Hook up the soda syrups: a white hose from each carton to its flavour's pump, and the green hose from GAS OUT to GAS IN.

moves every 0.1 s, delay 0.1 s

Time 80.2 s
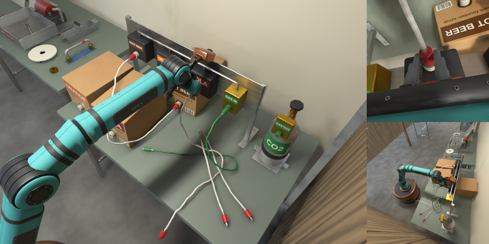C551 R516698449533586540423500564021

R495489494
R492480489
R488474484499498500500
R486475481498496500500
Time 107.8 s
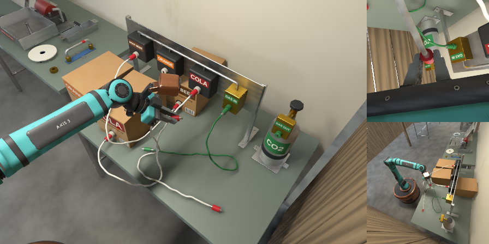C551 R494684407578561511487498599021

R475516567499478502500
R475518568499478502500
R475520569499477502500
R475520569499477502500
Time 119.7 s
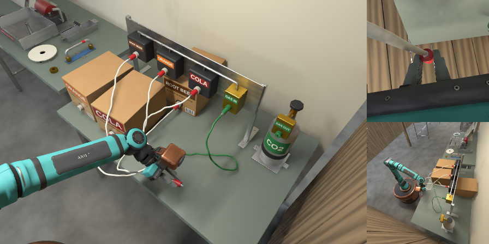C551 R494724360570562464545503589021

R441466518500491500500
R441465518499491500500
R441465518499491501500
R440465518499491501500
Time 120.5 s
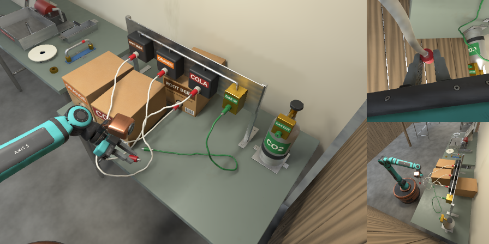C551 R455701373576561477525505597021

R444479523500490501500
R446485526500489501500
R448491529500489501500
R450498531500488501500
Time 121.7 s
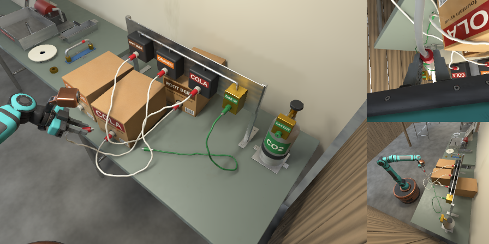C551 R407707407577563512480505598021

R460542549501483502500
R460541549502483501500
R459542549502483502500
R459542548502483502500
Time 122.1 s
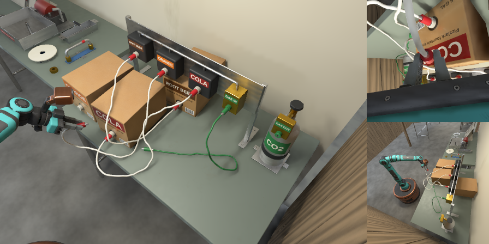C551 R394721424573563527462504592021

R459542548501483502500
R459542548501483502500
R459541548501483502500
R459541548502483502500
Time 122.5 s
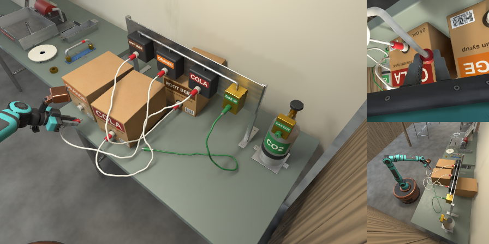C551 R380734439565564541445503584021

R459541547502483502500
R460540545502484502500
R463537542501485501500
R470530534501488501500
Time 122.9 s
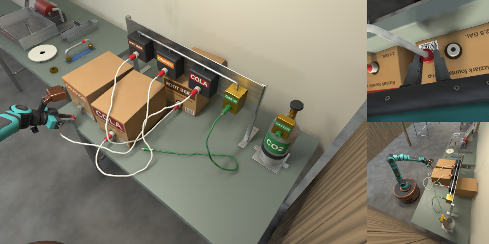C551 R367747454556564553431501572021

R478522525501491501500
R487513515501494501500
hold
hold
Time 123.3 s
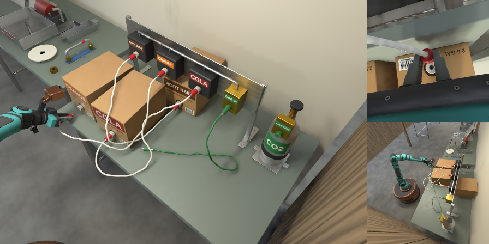C551 R361753461551564558425500566021

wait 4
R500500498
hold
hold
R504494501500501501500
R508489503
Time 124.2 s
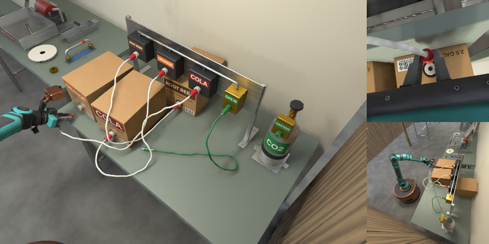C551 R361753461551564558425500566021

R511486505
R511488505
R510492506
R509496507500500500500
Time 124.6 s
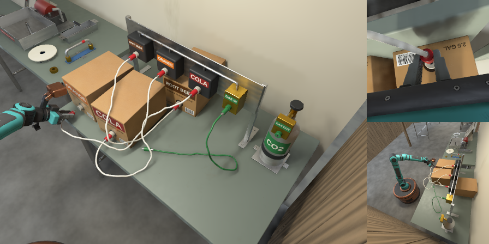C551 R365749463550565557425500566021

R508499507
R506500506
R505500505
R505499505
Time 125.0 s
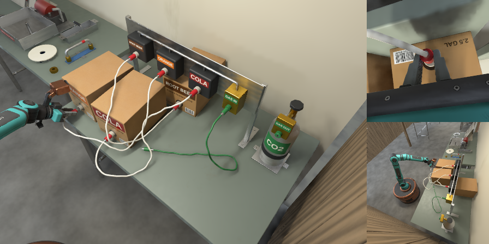C551 R367748466550565557425500566021

R506500505
R506500506
R507500506
R507500507
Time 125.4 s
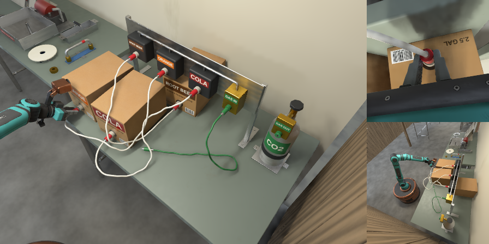C551 R369748468550565557425500566021

R507500506
R507500506
R505500504
hold
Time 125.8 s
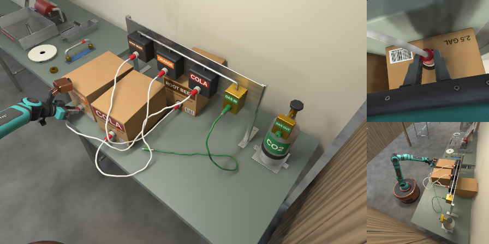C551 R369748469550566557425500566021

hold
R501500500
R499500497
hold
R499500497
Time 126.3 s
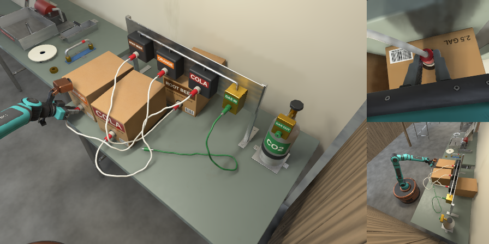C551 R369748469550565557425500566021

hold
hold
R500500498500500500515
R500498497
R496489494
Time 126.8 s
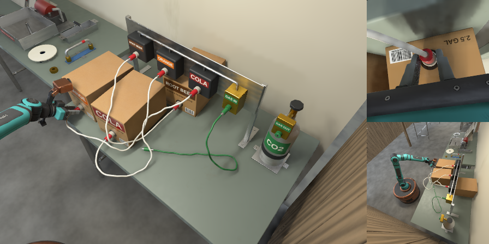C551 R369748468550565558425500566036

R493478489
R492468484500499500500
R496463479500497500500
R505461473500493500500
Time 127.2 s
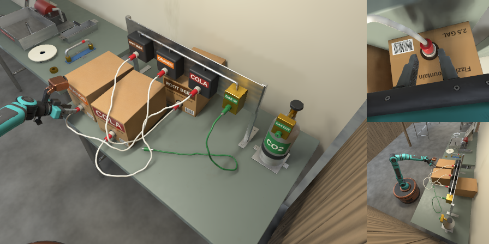C551 R367740464550565558424500565036

R515460466500490500500
R523458460500487500500
R528457457500485500500
R530458457500484500500
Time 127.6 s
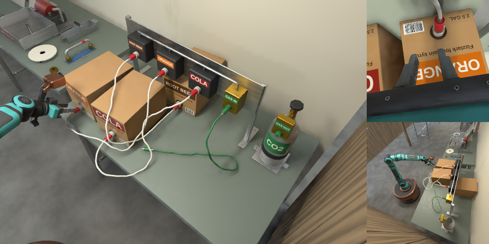C551 R373726452541565564416500554036

R531459458500484500500
R532462461500485500500
R533466465500485500500
R534471471500485500500
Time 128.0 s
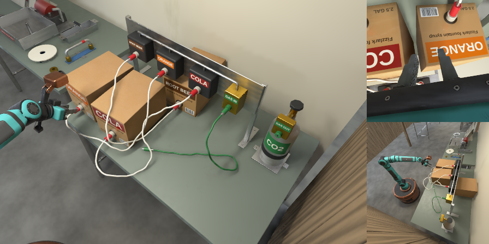C551 R384713439529565570408500538036

R536475475500485500500
R538478478500485500500
R542481480500484500500
R546483483500483499500
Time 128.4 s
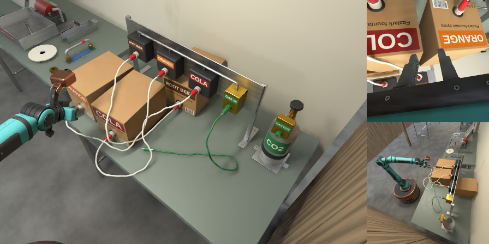C551 R397705432516566574402500522036

R552486487500482499500
R557488490500481499500
R561491492500481500500
R564493494500481500500
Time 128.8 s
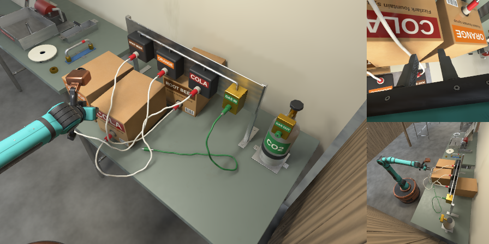C551 R415701428501566575400500501036

R565494496500480500500
R565496496500480500500
R564497496500480500500
R562499495500480500500
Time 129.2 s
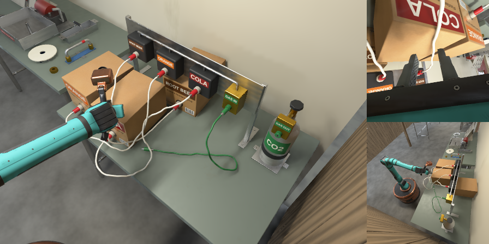C551 R437699427484566574402500478036

R557503495500480500500
R553507495500480500500
R547512494500479500500
R542516494500479500500
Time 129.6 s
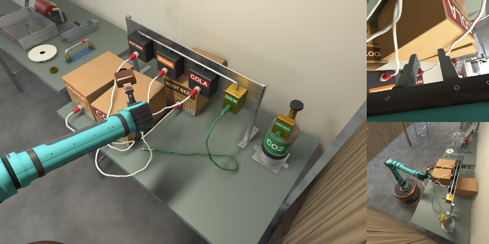C551 R455701425467566568410501456036

R536521493499478500500
R531526493499478500500
R525531493499478500500
R520536492500477500500
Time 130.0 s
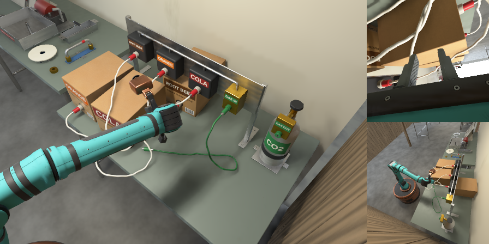C551 R466708423452566557424501435036

R514540492500477500500
R509544491499476500500
R505548491499476500500
R503551491499476500500
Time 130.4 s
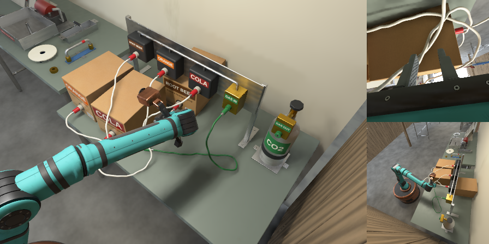C551 R471722420438567542444501417036

R502552491499476500500
R501552490499476500500
R501550491499477500500
R501545491499479500500
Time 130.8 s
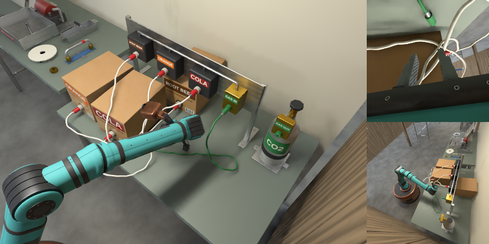C551 R471739417429567523469501405036

R501537493499483500500
R501526494499488500500
R500515497500493500500
R500507498
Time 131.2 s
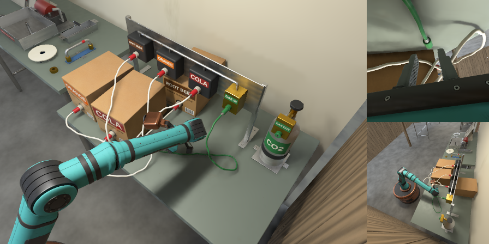C551 R472750415426567511485500401036

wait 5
R499500500
hold
hold
R491506501
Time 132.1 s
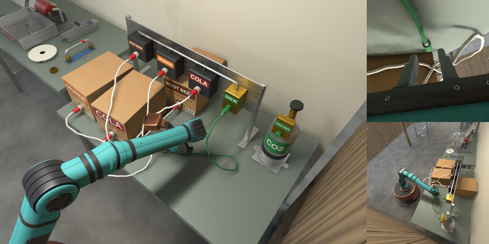C551 R472750415426567511486500401036

R483512502
R476517503
R475518503
R479517503
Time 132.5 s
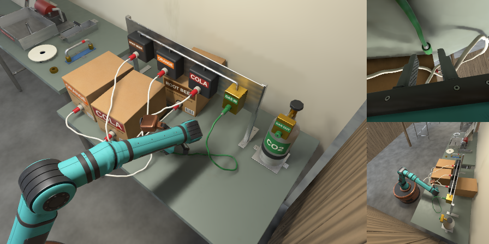C551 R466754416426567511486500401036

R484514502
R490509500
hold
hold
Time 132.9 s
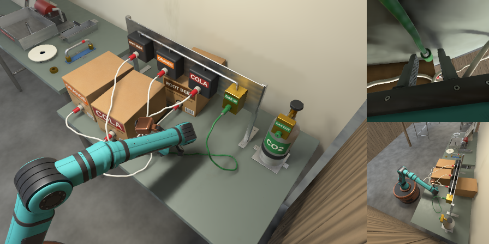C551 R462758416426567511486500401036

R499500500500500500464
hold
hold
hold
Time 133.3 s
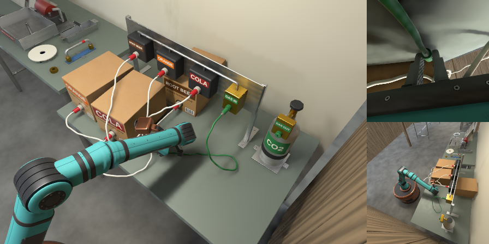C551 R462758417426567510486500401017

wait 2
R508493500500502500500
R517486501500505500500
R523480501500508500500
R523477501500511500500
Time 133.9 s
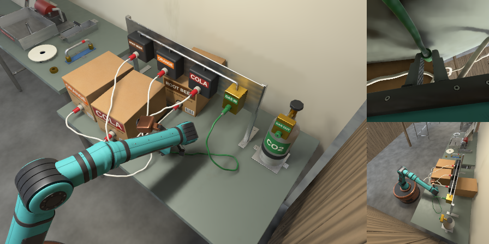C551 R466754417427567514482500402017

R518474501500514500500
R513470501500518500500
R510467501500521500500
R508466501500523500500
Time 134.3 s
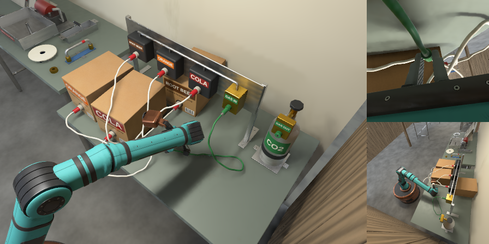C551 R471745417430567526464499407017

R508465500501523499500
R509465498501524499500
R514464494501524499500
R518464490500524500500
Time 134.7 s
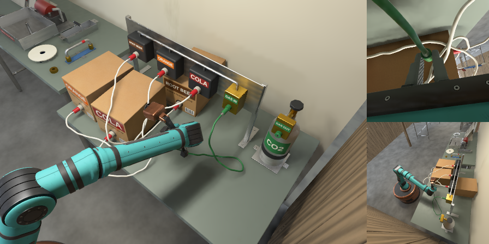C551 R475733417440567544440499420017

R524464485500523500500
R529464479500522500500
R534462474500522499500
R538463469500522499500
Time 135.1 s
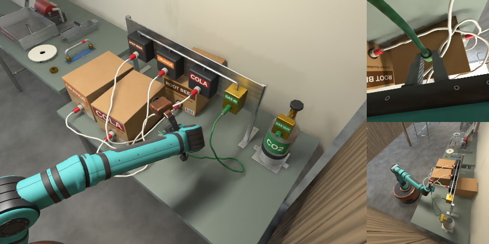C551 R484721411453567558421499438017

R542462466500522499500
R545464464500522499500
R546465465500522499500
R547467467500522499500
